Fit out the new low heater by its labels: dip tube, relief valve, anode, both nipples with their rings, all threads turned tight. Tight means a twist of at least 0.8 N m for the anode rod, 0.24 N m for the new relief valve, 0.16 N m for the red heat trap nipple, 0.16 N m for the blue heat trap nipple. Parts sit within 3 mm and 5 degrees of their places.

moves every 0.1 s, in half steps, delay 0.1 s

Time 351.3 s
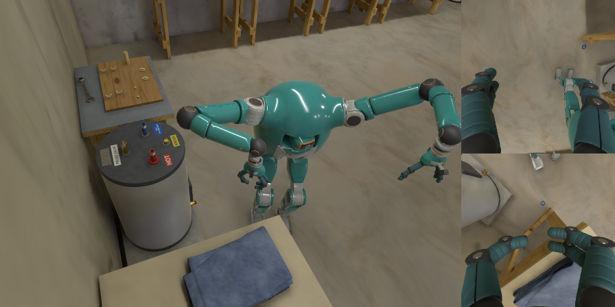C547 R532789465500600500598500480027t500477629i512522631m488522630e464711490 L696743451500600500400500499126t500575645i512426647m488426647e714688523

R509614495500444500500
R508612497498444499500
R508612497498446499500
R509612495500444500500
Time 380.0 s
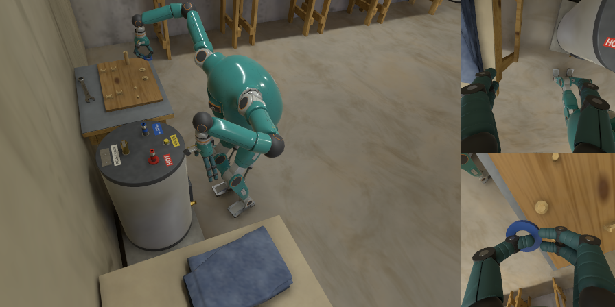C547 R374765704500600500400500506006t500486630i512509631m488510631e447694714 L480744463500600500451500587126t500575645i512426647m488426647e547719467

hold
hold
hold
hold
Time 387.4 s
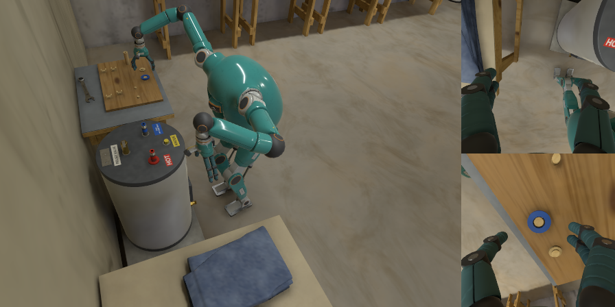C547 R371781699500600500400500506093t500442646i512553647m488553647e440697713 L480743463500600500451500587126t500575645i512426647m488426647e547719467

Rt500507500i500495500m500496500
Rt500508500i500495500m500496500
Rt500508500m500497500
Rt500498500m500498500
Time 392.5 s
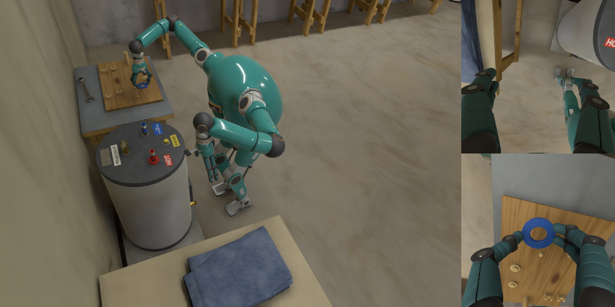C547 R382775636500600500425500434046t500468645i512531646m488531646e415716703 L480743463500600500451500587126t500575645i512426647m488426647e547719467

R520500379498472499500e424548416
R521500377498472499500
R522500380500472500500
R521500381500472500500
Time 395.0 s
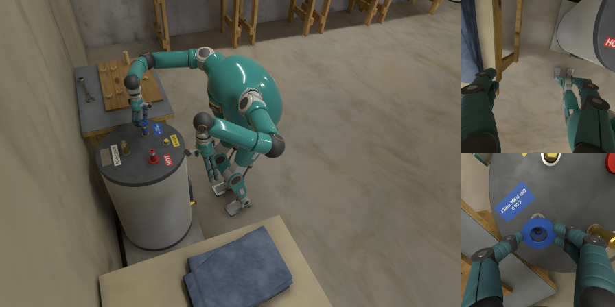C547 R393780568506600497476499403046t500468645i512531646m488531646e392735643 L480743463500600500451500587126t500575645i512426647m488426647e547719467

R500526500
R500532500
R500540500
R500546500
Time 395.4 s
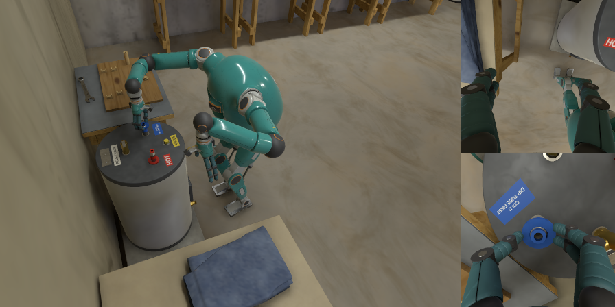C547 R393787568506600498476499403046t500468645i512531646m488531646e392739643 L480743463500600500451500587126t500575645i512426647m488426647e547719467

R500544500
R500540500
R500528500
R500514500t500510498i500492499m500492499
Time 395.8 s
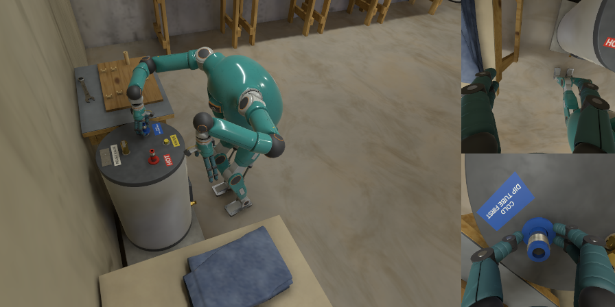C547 R393795568506600498475499403046t500468645i512531646m488531646e392743644 L480743463500600500451500587126t500575645i512426647m488426647e547719467

R498504499t500503500i500497500m500497500
Rt500499500i500501500m500501500
Rt500498500i500502500m500502500
Rt500497500i500503500m500503500
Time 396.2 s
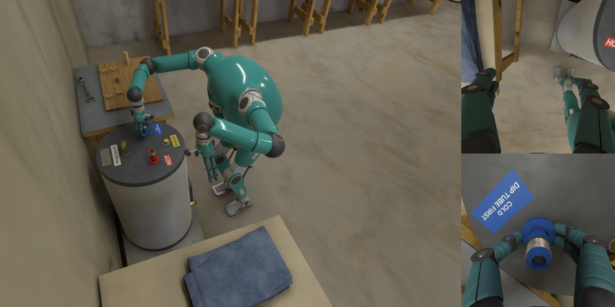C547 R393796568506600497476499403049t500466646i512532646m488532647e392744644 L480743463500600500451500587126t500575645i512426647m488426647e547719467

Rt500496500i500504500m500504500
Rt500494500i500507500m500506500
hold
Rm500504500
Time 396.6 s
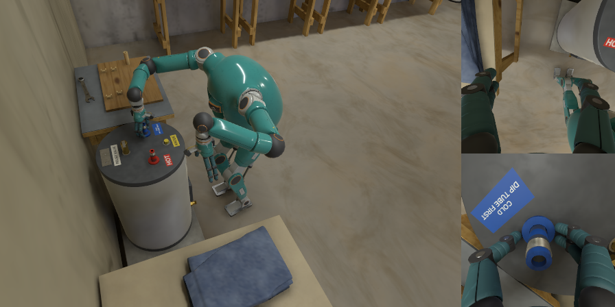C547 R393796568506600497476499403058t500462645i512537646m488537647e392744644 L480743463500600500451500587126t500575645i512426647m488426647e547719467

Rt500498500
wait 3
R500494500
R500484500
R500462500
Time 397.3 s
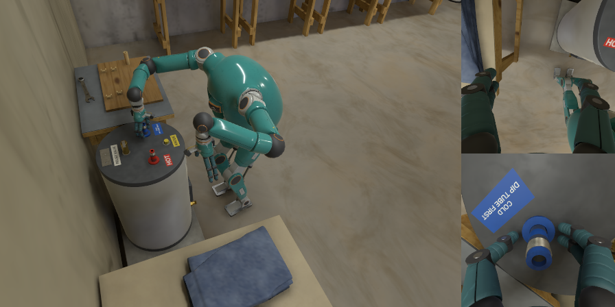C547 R393795568506600497476499403063t500459645i512539646m488540647e392743644 L480743463500600500451500587126t500575645i512426647m488426647e547719467

R502442501
R502426501
R500420500t500496500i500504500m500504500
R500422500t500492500i500508500m500508500e498454493
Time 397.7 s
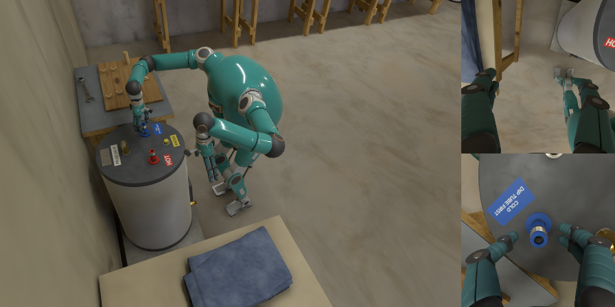C547 R393782568506600497476499403064t500459645i512540646m488540647e392736643 L480743463500600500451500587126t500575645i512426647m488426647e547719467

R503434503i500508500m500508500e500458496
R512454509e500462506
R523468518e500464517
R541472533e500472532
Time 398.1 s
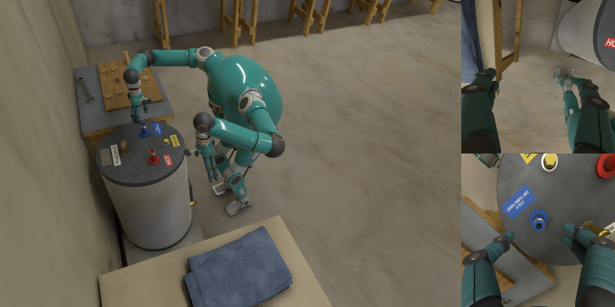C547 R395769569506600497476499403079t500452646i512547646m488547647e392727644 L480744463500600500451500587126t500575645i512426647m488426647e547719467

R557468546
R565466554
R565468554
R560472550
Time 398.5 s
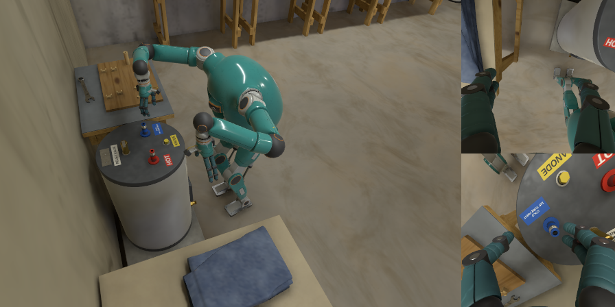C547 R408762580505600497476498403079t500451645i512548646m488548647e392722653 L480743463500600500451500587126t500575645i512426647m488426647e547719467

R551474544
R535482531
R517490516
R507496505
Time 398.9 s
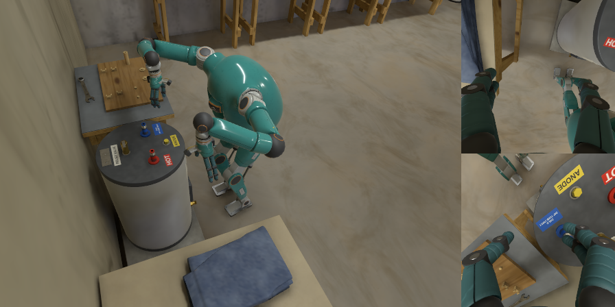C547 R417757588505600497475499403079t500451645i512548646m488548647e393720658 L480743463500600500451500587126t500575645i512426647m488426647e547719467

hold
hold
hold
hold
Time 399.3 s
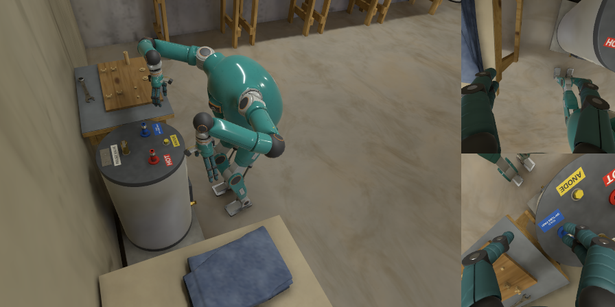C547 R418757588506600498475499403079t500451645i512548646m488548647e393720658 L480743463500600500451500587126t500575645i512426647m488426647e547719467

hold
hold
hold
hold
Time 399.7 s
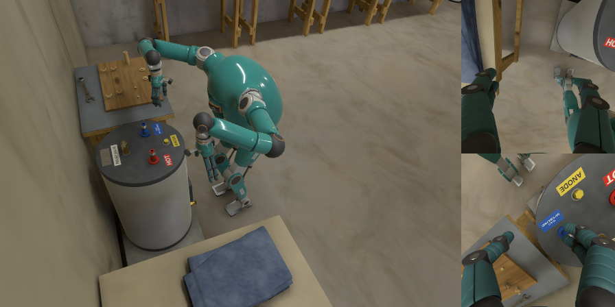C547 R418757588506600498476499403079t500451645i512548646m488548647e393720658 L480743463500600500451500587126t500575645i512426647m488426647e547719467

hold
hold
hold
hold
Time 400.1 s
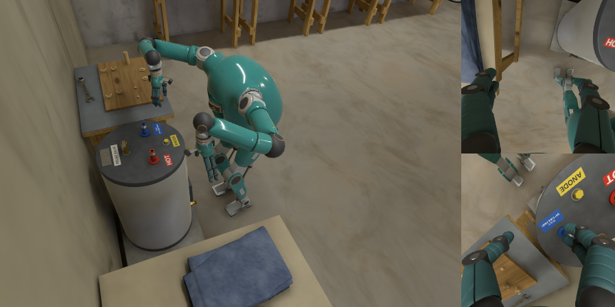C547 R418757588506600498476499403079t500451645i512548646m488548647e393720658 L480743463500600500451500587126t500575645i512426647m488426647e547719467

done
